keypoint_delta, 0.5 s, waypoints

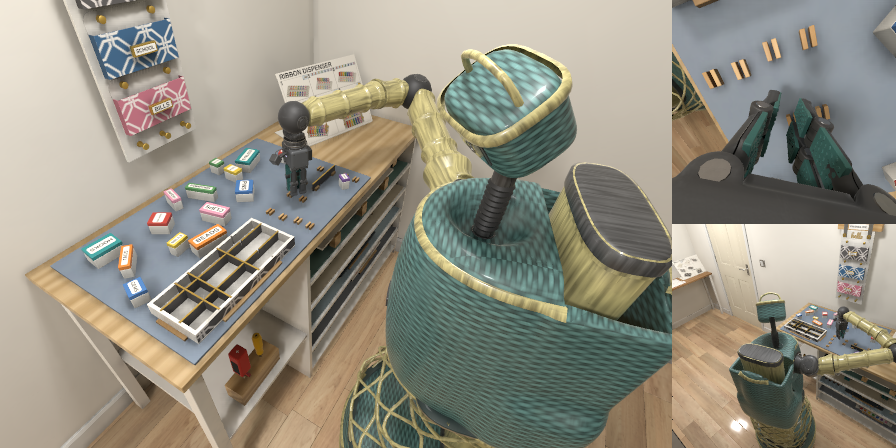R -105 677 952, -1 100 -1, -44 0 90, 20. Base. Camera 768, 2 66 75, 100 -3 0

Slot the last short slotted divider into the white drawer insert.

R571504632518501517485500486 B500500500
